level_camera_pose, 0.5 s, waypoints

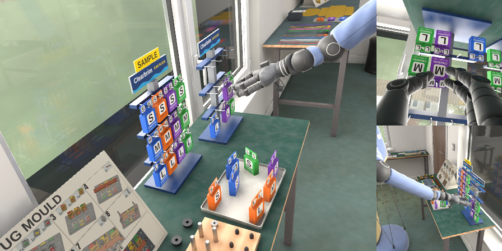R 141 496 1121, -81 43 39, -40 8 -91, 23, tips 0 -23 176, 15 23 178, -15 22 178. Base. Camera 692, -6 50 86, 99 13 0
R535624530419543539460508409023t500500500i500500500m500500500 B500500500

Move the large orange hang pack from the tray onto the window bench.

R534620532416542535469516406015t500504500i500496500m500496500
